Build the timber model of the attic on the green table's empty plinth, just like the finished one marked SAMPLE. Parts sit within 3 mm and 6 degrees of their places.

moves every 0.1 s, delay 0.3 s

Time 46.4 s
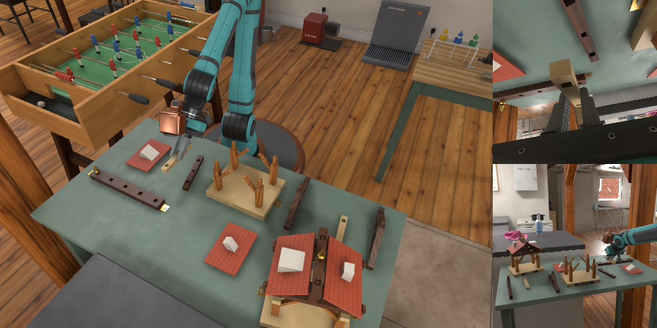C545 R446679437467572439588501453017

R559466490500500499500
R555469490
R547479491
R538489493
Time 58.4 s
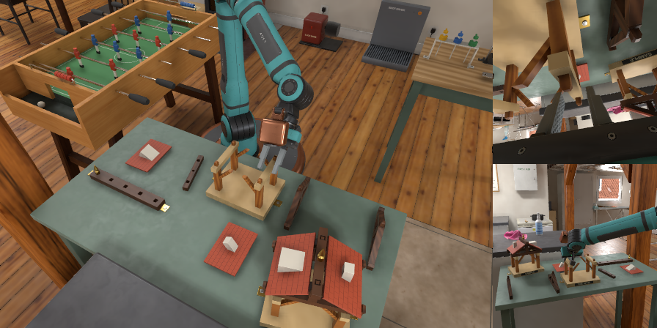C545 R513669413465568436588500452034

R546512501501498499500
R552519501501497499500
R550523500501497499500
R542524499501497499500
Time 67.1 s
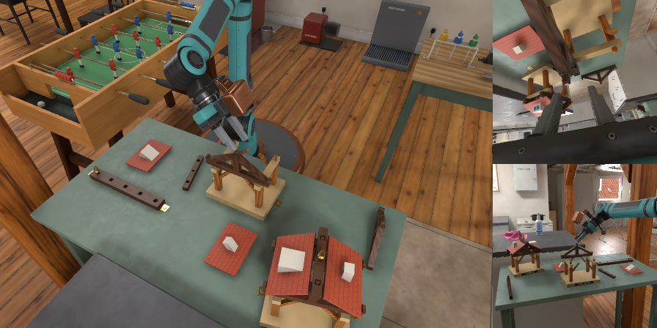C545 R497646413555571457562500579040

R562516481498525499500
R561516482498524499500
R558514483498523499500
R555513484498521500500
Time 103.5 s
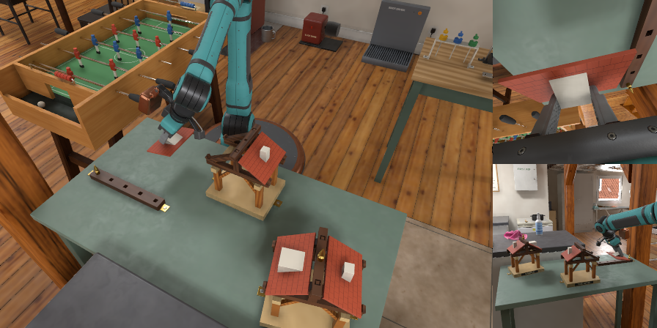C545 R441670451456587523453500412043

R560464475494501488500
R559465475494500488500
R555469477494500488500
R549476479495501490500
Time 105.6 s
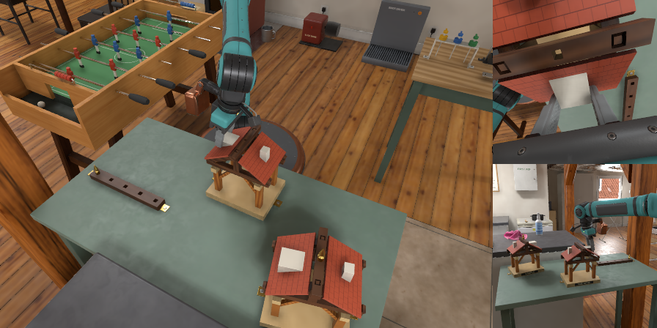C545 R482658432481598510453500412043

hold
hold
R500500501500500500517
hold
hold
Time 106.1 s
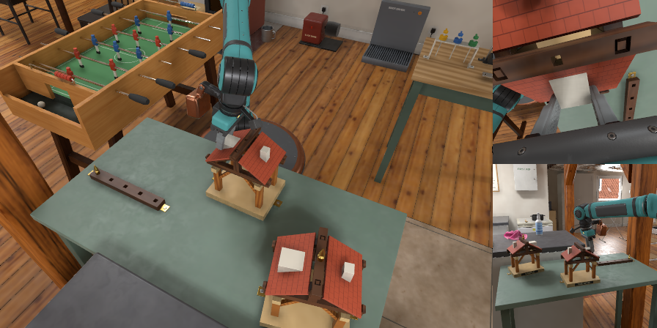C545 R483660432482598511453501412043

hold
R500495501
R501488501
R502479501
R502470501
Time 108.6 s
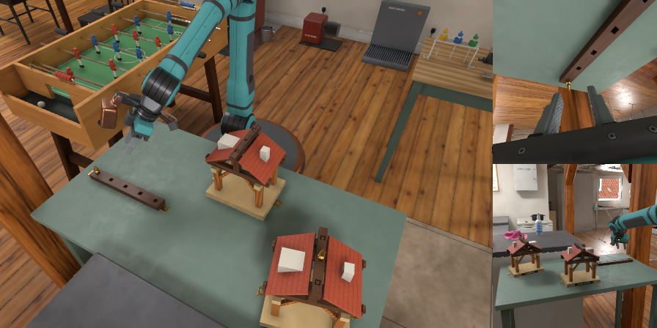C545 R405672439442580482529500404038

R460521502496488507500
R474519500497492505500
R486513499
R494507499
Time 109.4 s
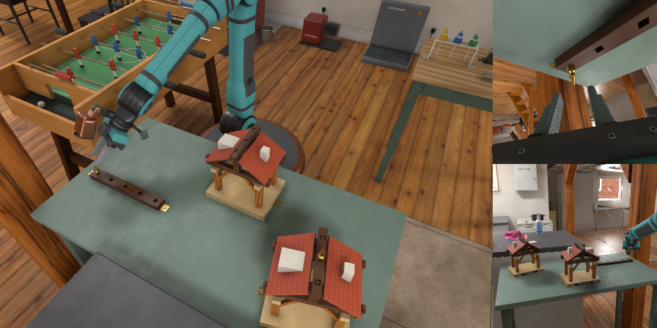C545 R380684440439569462553500415038

R499504499
R497510498
R494518496
R492523495500501500500
R492524495
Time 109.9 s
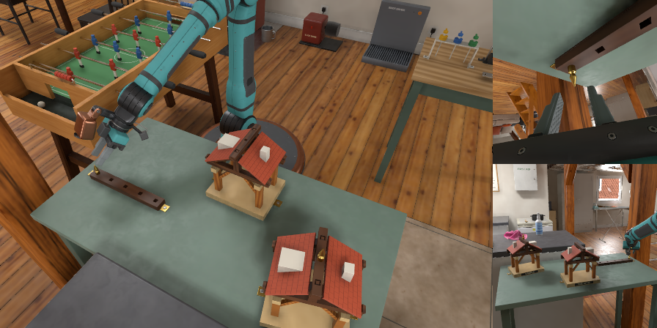C545 R380685440439569462553500415038

R493521496
R495515497
R497509499
R499505500
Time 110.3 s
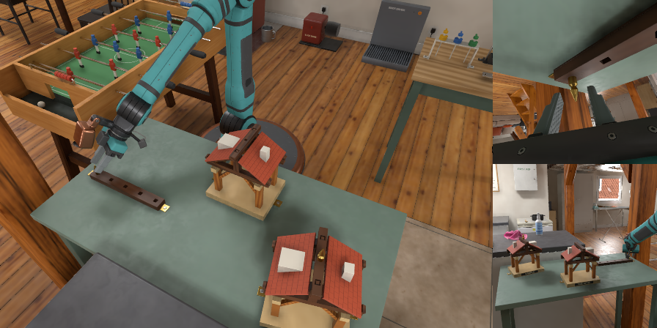C545 R377693438439569463552500415038

hold
R500500500
R500499500500500500462
hold
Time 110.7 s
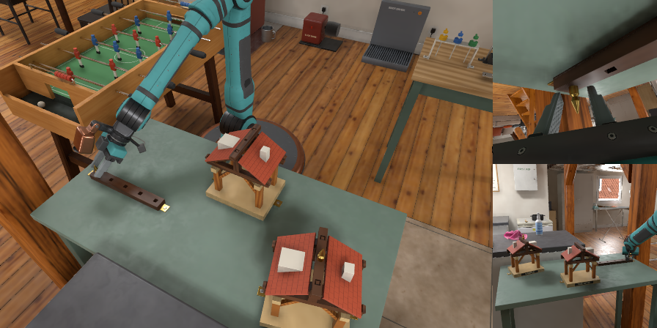C545 R376696437439569463552500415038

hold
hold
hold
hold
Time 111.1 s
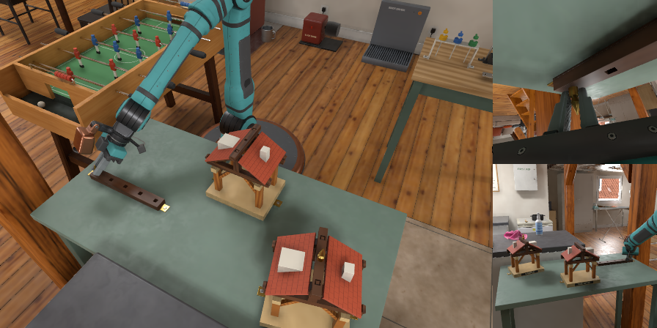C545 R376696437439570463552500415013

R501492501
R501484501
R502472500500499500500
R506465500500498500500
R518462498500493500500
R533462495500487500500
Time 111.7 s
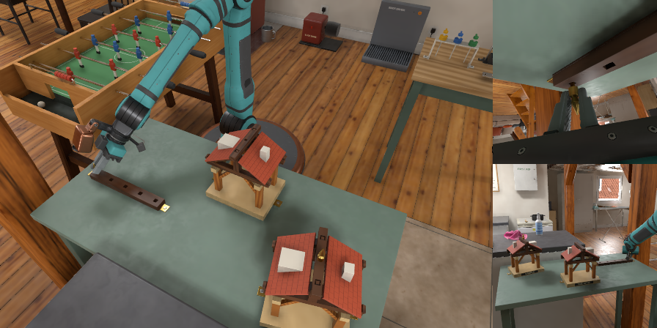C545 R376693437439570463552500415013

R548466493500482500500
R557468491500478500500
R563470490499476500500
R565471490499475499500
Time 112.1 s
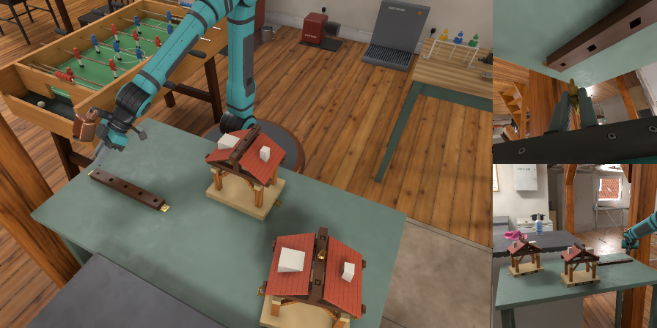C545 R383682436442570458559501420013

R567472490499474499500
R567472490500474499500
R568472490500474499500
R568473491500475499500
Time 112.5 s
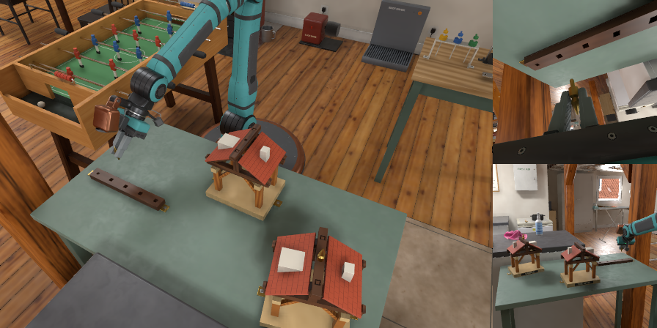C545 R403672433455570444578501438013

R569473492499475499500
R569473492499475500500
R569472492499474500500
R568473492500474499500
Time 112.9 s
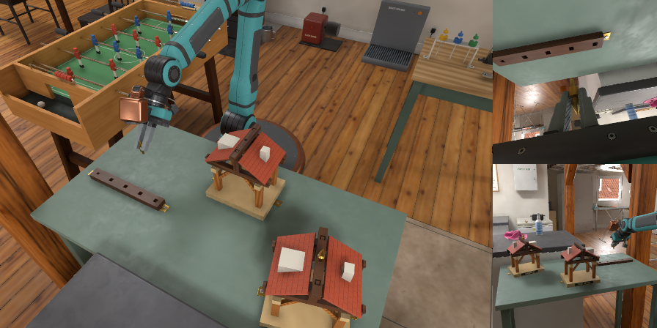C545 R424664430472570434593501462013

R568473493500474499500
R568473493500475499500
R569473494500475499500
R569473494500475499500
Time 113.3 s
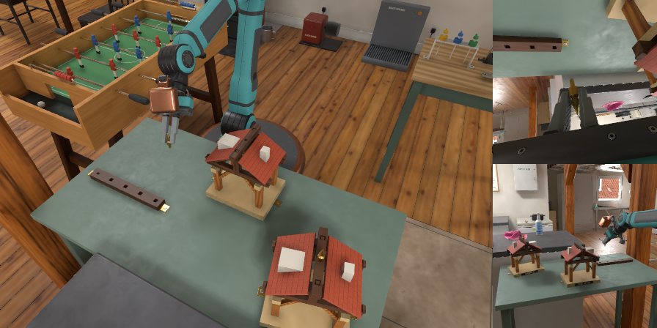C545 R446655427492570429599501490013

R569473494500474499500
R568474494500474499500
R567475495500475499500
R564478496500477499500
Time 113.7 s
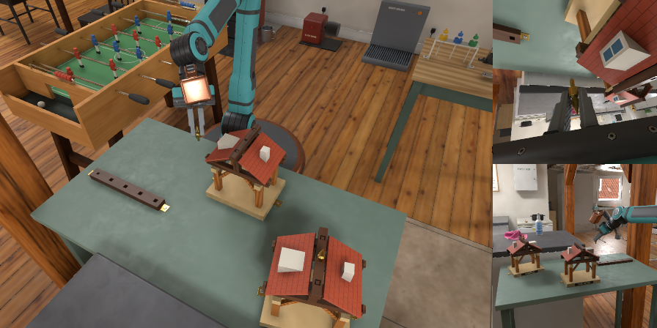C545 R469647425512570429598501517013

R555486497500481499500
R544494497500486499500
R529504498
R516509499500496499500
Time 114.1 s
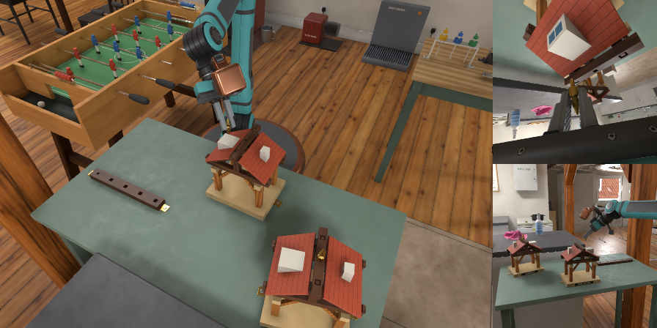C545 R490639423531570435590501543013

R506509500
R502505501500499500500
hold
hold
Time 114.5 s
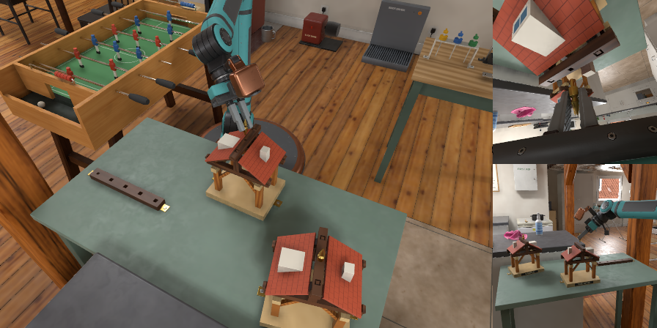C545 R499640422538569439585500552013

hold
R500503501499500500500
R500508501498500500500
R501512501
R501514501
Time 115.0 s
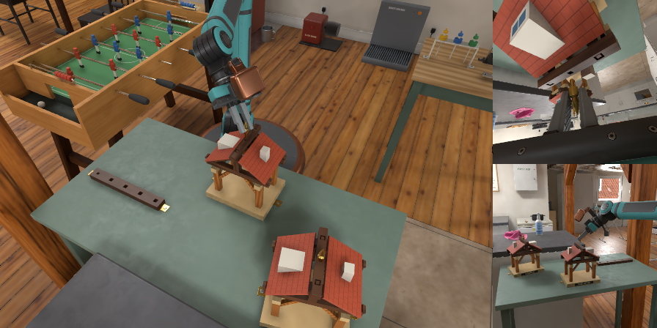C545 R499641422538570439585500552013

R501513501
R500510501
R500506501
hold
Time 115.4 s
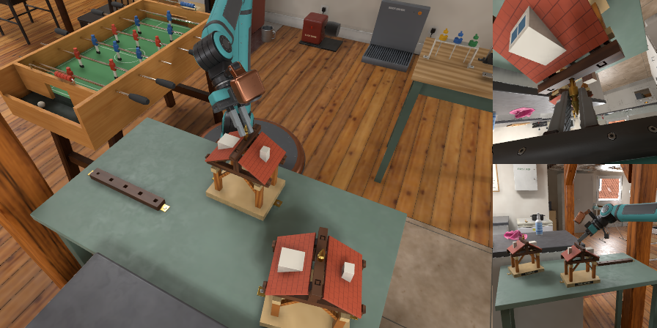C545 R499645422538569438585501552013

hold
hold
R501500501500500500517
hold
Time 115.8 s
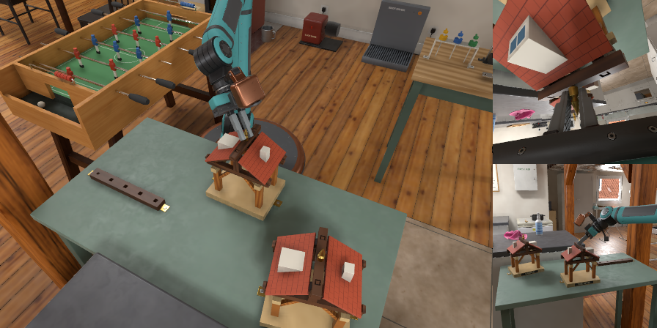C545 R499647422538568438585501552013

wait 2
R499496503
R496491508
R491482515500500500540
R486473524
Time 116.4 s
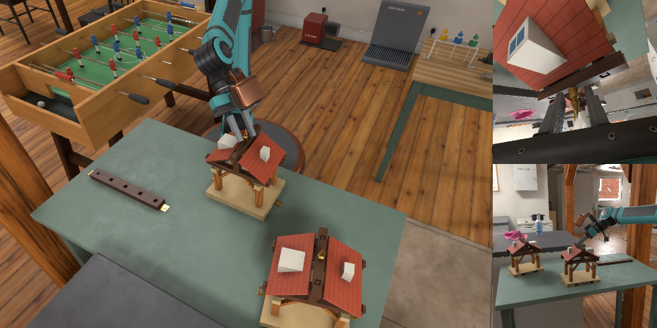C545 R499648422538568438585501552030

R483462531
R481451534
R481446534
R483449530
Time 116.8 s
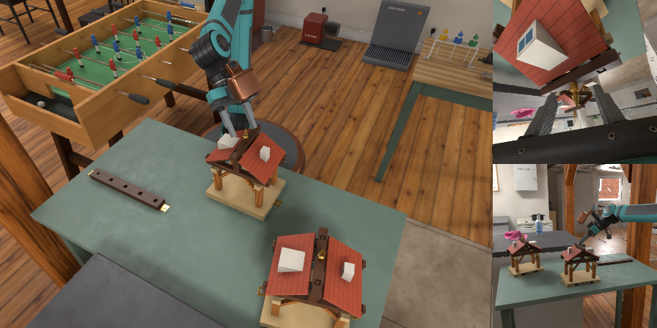C545 R497643426538568438585501552066

R487458524
R491469517
R495480510
hold
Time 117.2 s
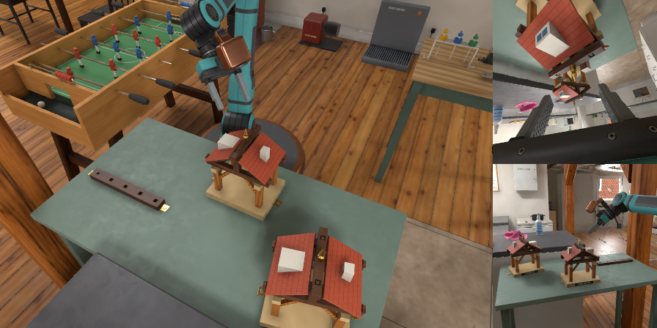C545 R491627436538568438585501552070

hold
R500498501
hold
hold
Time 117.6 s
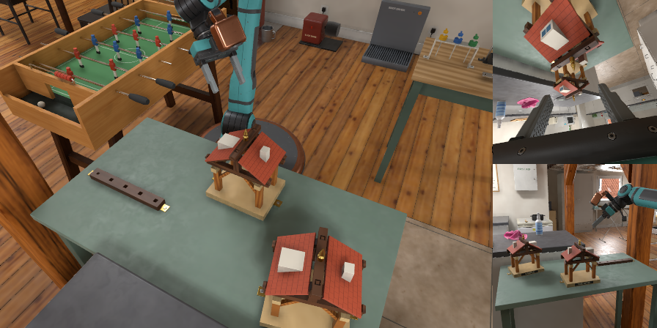C545 R488619441538568438585501552070

R501499501
hold
hold
hold
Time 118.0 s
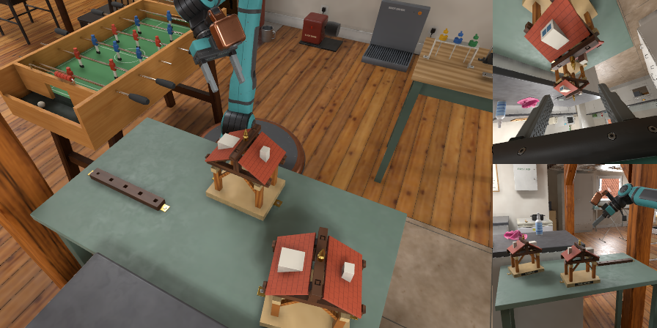C545 R488619441538569438585501552070

hold
hold
hold
hold
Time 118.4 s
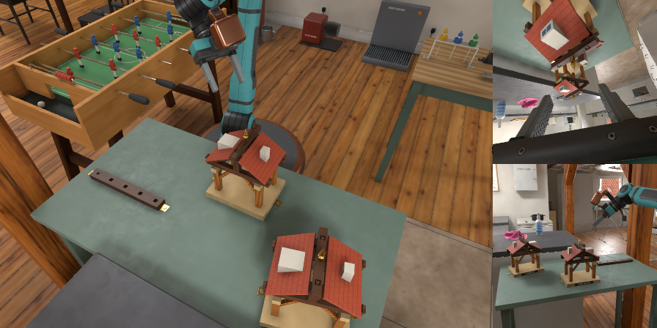C545 R488619441538569438585501552070

done
